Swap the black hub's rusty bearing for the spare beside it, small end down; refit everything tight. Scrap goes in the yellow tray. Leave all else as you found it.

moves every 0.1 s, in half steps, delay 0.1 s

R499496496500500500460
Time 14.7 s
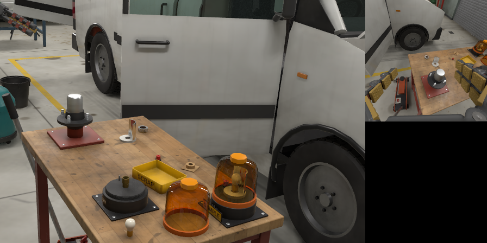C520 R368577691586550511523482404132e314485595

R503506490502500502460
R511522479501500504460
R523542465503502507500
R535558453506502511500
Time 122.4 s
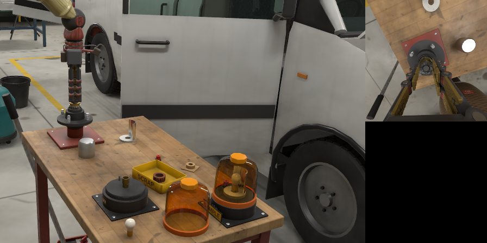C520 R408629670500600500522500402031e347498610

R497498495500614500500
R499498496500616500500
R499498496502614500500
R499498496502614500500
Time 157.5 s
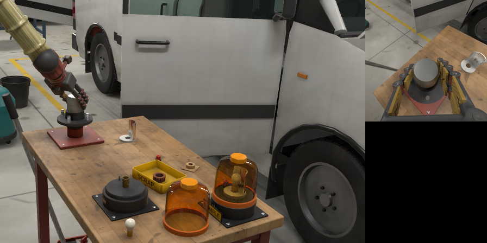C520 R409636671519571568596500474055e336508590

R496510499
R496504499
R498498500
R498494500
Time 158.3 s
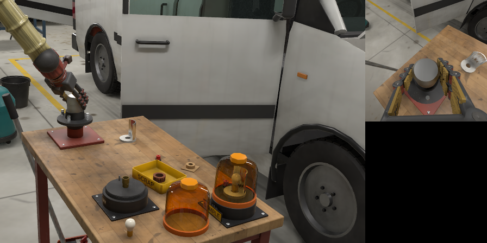C520 R409636672519571568596500474055e335508590

R498498498500500500500
R498498498
hold
hold
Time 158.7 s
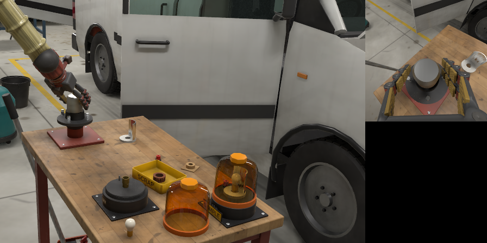C520 R409636672519571568596500474082e335508590

hold
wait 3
R499494496
hold
R498496498
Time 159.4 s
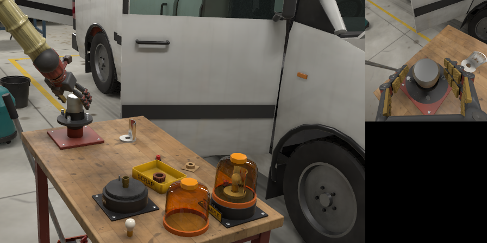C520 R409636671519571568596500474088e335508590

hold
hold
R494482483
R491466468
R488446458
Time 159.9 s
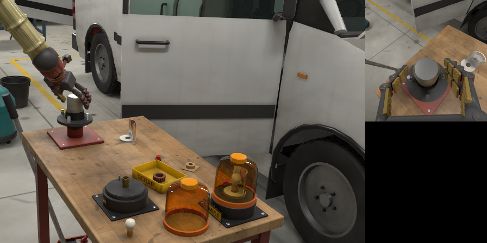C520 R408634670519571568596500474088e334507589

R485432453
R487422452
R487424454
R490440460
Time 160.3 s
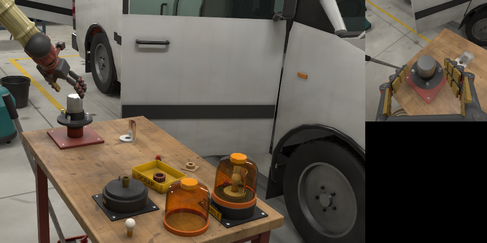C520 R405620660519571568596500473088e324500583

R492458471
R494478483
hold
hold
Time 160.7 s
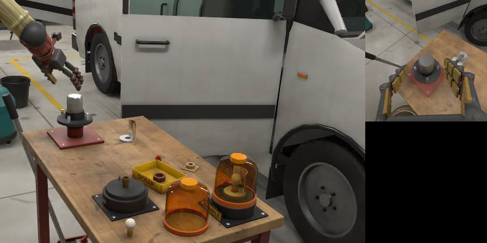C520 R404613655519571568596500474088e317496579

hold
hold
hold
hold
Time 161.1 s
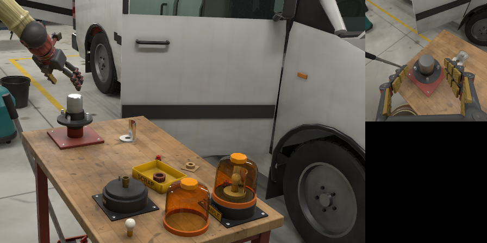C520 R404613655518571568596500474088e317496579

hold
hold
hold
hold
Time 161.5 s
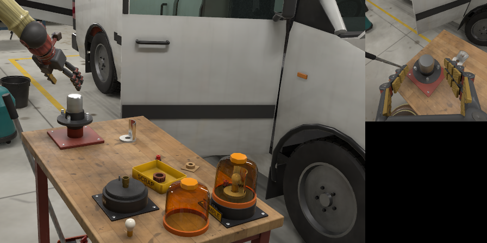C520 R404613655519571568596500474088e317496579

done
